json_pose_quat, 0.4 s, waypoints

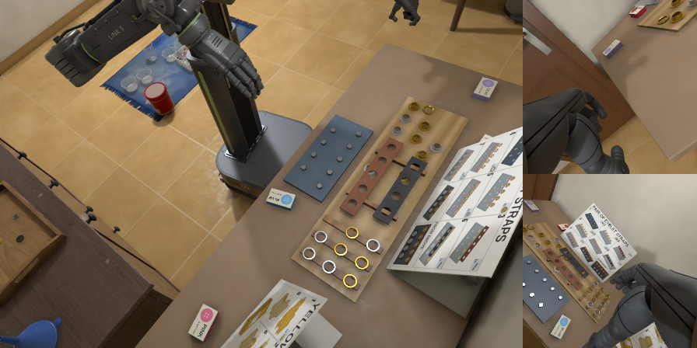R 328 -407 1197, 0 0 -100, 100 0 0, 81, tips 13 -10 103, 18 89 104, 3 90 105, -11 90 102, -24 88 86. L 498 303 849, 0 -1 -100, -99 17 0, 27, tips 13 -12 91, 13 -67 91, 5 -37 62, -8 -34 55, -18 -32 50. Base. Camera 695 -808 1690, -37 39 -84, 87 47 -17
{"right": {"position": [0.328, -0.407, 1.197], "rotation": [0.000, 0.707, 0.707, -0.001], "gripper": 0.081, "thumb": [0.013, -0.010, 0.103], "index": [0.018, 0.089, 0.104], "middle": [0.003, 0.090, 0.105], "ring": [-0.011, 0.090, 0.102], "little": [-0.024, 0.088, 0.086]}, "left": {"position": [0.498, 0.303, 0.849], "rotation": [0.002, 0.645, -0.764, 0.003], "gripper": 0.027, "thumb": [0.013, -0.012, 0.091], "index": [0.013, -0.067, 0.091], "middle": [0.005, -0.037, 0.062], "ring": [-0.008, -0.034, 0.055], "little": [-0.018, -0.032, 0.050]}, "base": [0.000, 0.000, 0.000]}

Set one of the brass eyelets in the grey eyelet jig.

{"right": {"position": [0.330, -0.409, 1.196], "rotation": [-0.001, 0.707, 0.707, 0.000]}, "left": {"position": [0.499, 0.302, 0.849], "rotation": [0.000, 0.647, -0.763, 0.001], "little": [-0.017, -0.032, 0.050]}, "base": [0.032, -0.055, -0.046]}
